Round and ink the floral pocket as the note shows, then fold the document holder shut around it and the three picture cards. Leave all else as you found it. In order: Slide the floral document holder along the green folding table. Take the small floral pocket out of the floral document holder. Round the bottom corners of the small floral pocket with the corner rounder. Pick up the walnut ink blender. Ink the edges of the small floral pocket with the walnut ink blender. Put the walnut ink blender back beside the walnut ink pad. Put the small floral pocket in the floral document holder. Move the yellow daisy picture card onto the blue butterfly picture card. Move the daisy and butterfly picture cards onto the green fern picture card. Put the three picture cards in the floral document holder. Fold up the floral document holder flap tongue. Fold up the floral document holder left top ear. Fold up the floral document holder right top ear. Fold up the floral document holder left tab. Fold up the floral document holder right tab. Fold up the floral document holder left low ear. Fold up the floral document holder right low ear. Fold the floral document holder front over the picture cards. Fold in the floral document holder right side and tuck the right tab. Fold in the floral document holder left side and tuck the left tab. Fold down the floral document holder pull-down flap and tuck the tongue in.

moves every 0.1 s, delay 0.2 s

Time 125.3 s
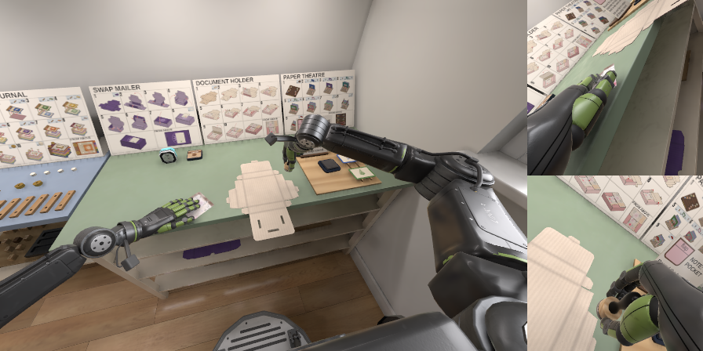C544 R523602375500600500488500599026t515525624i523566626m506566625r490543556l478541551e592561312 L423636329517595526445532423029t556397575i526357597m505347603r482355597l460377585e368582233 E488544

R541503517 L512504493497479501500e519536488
R546504519 L514504494496476502500i500499499m498512511
R552505522 L516504495496474501500i501499498
R556505524 L515505497497474501500
R554505523501501500500e511496490 L514505499497476501500m498511510
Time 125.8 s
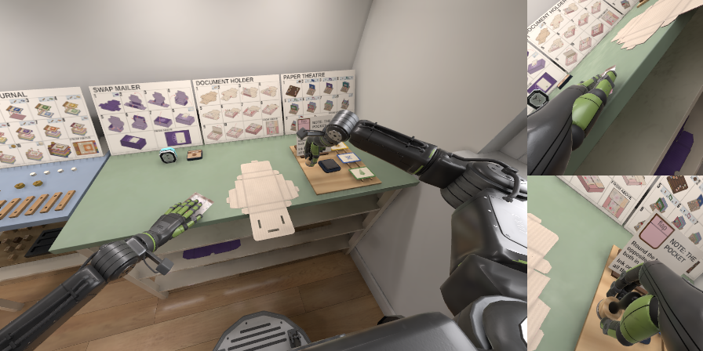C544 R546605385500600499488501599026t515525624i523566626m506566625r490543556l478541551e601560305 L431635326507595531478532408030t556397575i527356597m504348603r482355597l460377585e379601226 E488544

R544511518 L513504500496478501500i500499498m497510510
R531516514501500500500 L510504500496481500500
R516519507 L505504499496488500500m497509509
R504517502 L501503499i500498497
R499510500 L498492498
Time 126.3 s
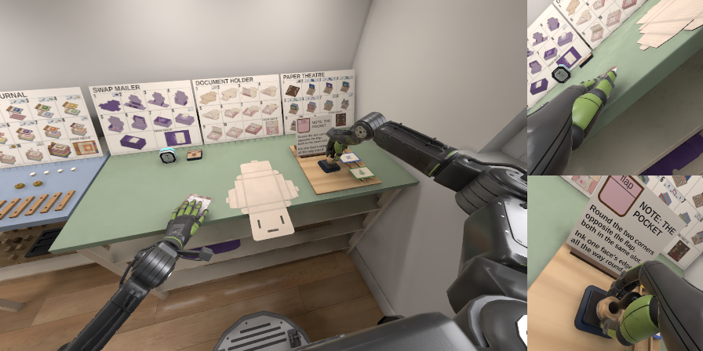C544 R567612394500600500488500599026t515525624i523566626m506566625r490543556l478541551e603561302 L437635326496595531510532406029t556397575i527358599m504348604r482355597l460377585e396617228 E488544

L498480498m498508508
R499502499t501519495 L499475499
L499476502499502499500m501496496
L491485506499515500500m502493493
R499499498 L483494511500529500500m502493492
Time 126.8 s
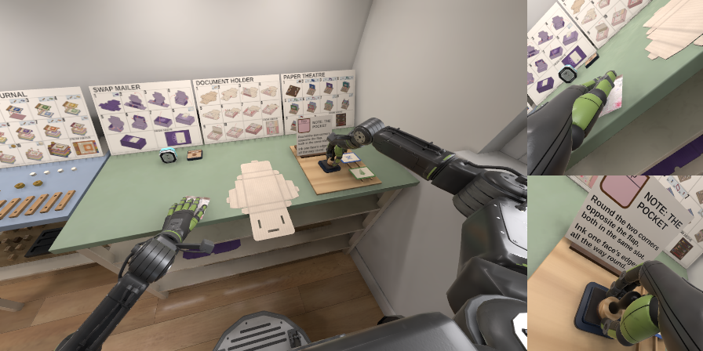C544 R567614395500600500488500599026t515525624i523566625m506566625r490543556l478541551e604562302 L437626326496596529510529405025t556397575i526359600m502355611r482355597l460377585e396616233 E488544

R496487497 L479497513500534500500m502495494
R493474496 L479497512500533499500
R481472491 L481496511500530499500
R466483484 L481496511501527499500
R455490480 L481497511501526499500
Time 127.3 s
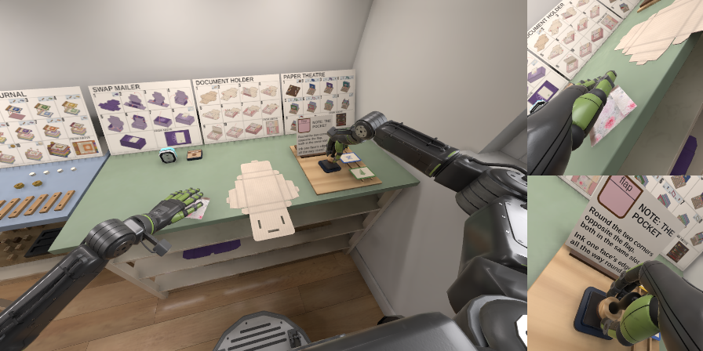C544 R563607392500600500488500599026t515525624i523566625m506566625r490543556l478541551e604560301 L429625332511596525457527414029t556397575i526359600m505347602r482355597l460377585e374594234 E488544

R450493478 L481498512500527499500
R447494477e486499513 L481498513500529499500
R443494475e482498516 L482497513500532499500
R439494473e477500519 L481497514501534499500
R441495473e472501521 L483497514501534499500
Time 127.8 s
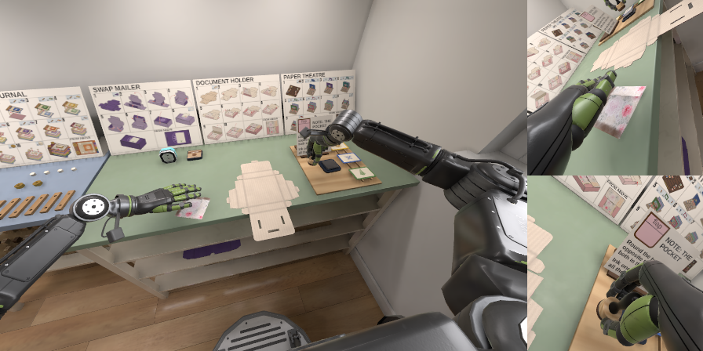C544 R537603381500600501488499599026t515525624i523566625m506566625r490543556l478541551e599560307 L420624338523596516420528447029t556397575i526359600m505347602r482355597l460377585e375588247 E488544

R445496475 L484497512500531500500
R449496477 L486497510500527501500
R445499475 L492498505500516501500
R439502473499500500500 L498499501
R436505471e447505519 L499500499499501502500
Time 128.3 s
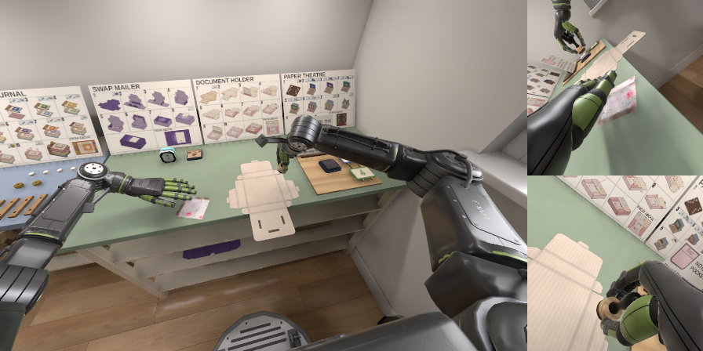C544 R506601368500600501488499599026t515525624i523566625m506566625r490543556l478541551e582561317 L412622344530595503405530493029t556397575i526359600m505347602r482355597l460377585e386583271 E488544

R435507472e443502516
R436509473
R438512473
R438513472
R442512474e442507496
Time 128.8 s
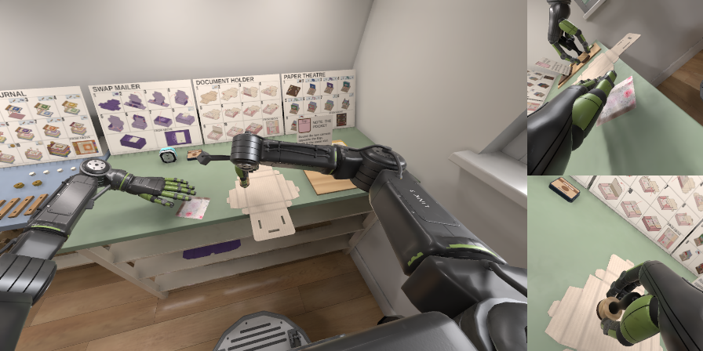C544 R472606353500600500488500599026t515525624i523566625m506566625r490543556l478541551e552564324 L412622344529596502404529494029t556397575i526359600m505347602r482355597l460377585e387583272 E488544

R464506484e464502496
R489501494
hold
hold
hold
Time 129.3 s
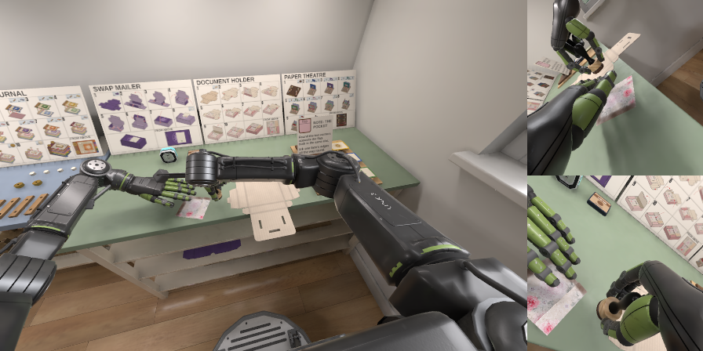C544 R456610347500600500488500599026t515525624i523566625m506566625r490543556l478541551e537566323 L412623344529596502404529494029t556397575i526359600m505347602r482355597l460377585e387583272 E488544

hold
R500499499
R500498499
hold
hold
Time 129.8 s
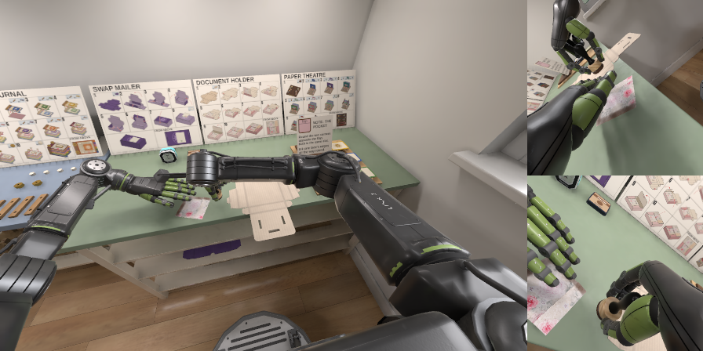C544 R456610347500600500488500599026t515525624i523566625m506566625r490543556l478541551e536566323 L412623344529596502404529494029t556397575i526359600m505347602r482355597l460377585e387583272 E488544

hold
R494504504498503499500 L501510494500498500500
R487509508497506499500 L501521490501496500500
R483512509496508498500 L500525490501496499500
R484511509496508498500e472497493 L500522493500497499500
R488511507497507499500e476491495 L501520496500498500500
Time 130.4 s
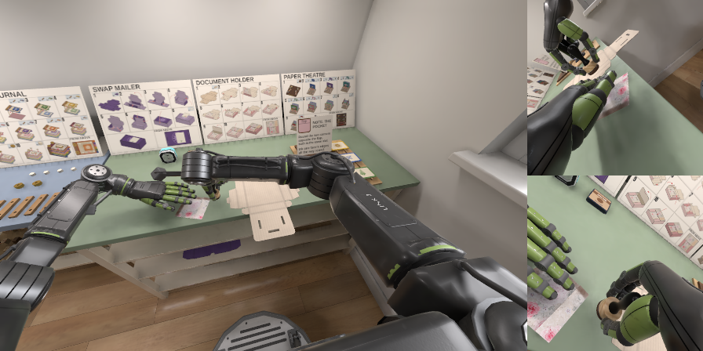C544 R452612349501600497494503600026t515525624i523566625m506566625r490543556l478541551e529567322 L412629342529596504405529490029t556397575i526359600m505347602r482355597l460377585e386587268 E488544

R492510506498505499500 L502517498
R496509503 L502510498
R499508501500501500500 Li500499498r500501500
R501504500t503520495i499489497 Li501499498m500502504
Lm500503504r501501501
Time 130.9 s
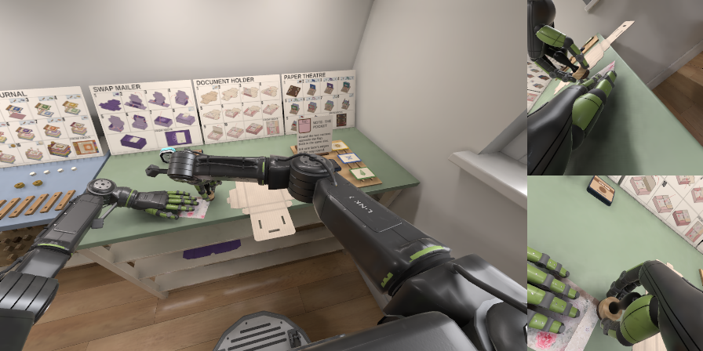C544 R447619352504600491503508600026t515525624i523566625m506566625r490543556l478541551e521566320 L412636341531595505406532488032t556397575i526355596m504345599r482354596l460377585e387590267 E488544

R501499499 Lm500504505r501502502
Li501500499m500505506
Li501500498r501502502
Li501499497r500502502
Li501498495m500504504
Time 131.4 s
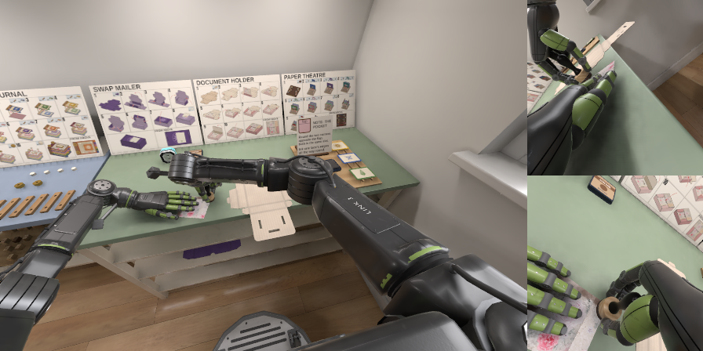C544 R447619352504600492504508600026t515525624i524566625m507566625r490543556l478541551e521566320 L412636341532595506406532488032t556397575i527355596m504345600r482355596l460377585e387590267 E488544

R502499500 Li501497494m500504504r500502502
Li501497493m500504504
Li500498497m500505503r500502503
Li500501501
Li499504505m500505503
